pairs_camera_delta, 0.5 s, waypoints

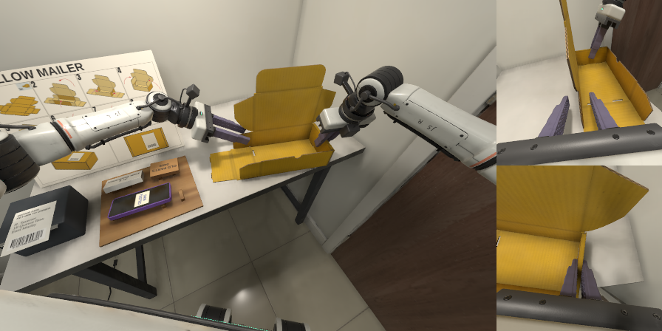R 239 -77 620, -8 31 95, 98 -16 13, 9. L -16 -101 620, 85 20 49, 21 73 -65, 46. Base. Head 9 49. Camera 1210, 0 -66 -75

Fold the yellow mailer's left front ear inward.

R: position x=-9 y=-2 z=+2 rotation rx=+0.0 ry=+2.9 rz=+3.4 grip=-9 | L: position x=-59 y=-8 z=-38 rotation rx=-4.8 ry=-10.0 rz=-3.7 | base forward=+0 left=+0 turn_left=+0.0 | head pan=-0.1 tilt=-0.1
